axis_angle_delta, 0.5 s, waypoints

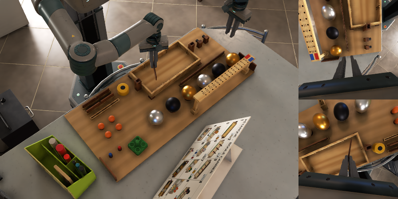R 516 16 1019, 5 -2 -100, -53 -85 -1, 4. L 646 405 1073, 0 0 -100, -100 1 0, 20. Base. Camera 1197 -598 2181, -40 34 -85, 65 76 0

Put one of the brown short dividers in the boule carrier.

right position: 0.5 15.6 -1.8; rotation: -0.03 -0.05 1.00 31.0; gripper: 0.0
left position: 0.0 0.0 0.0
base: 0.0 0.0 0.0
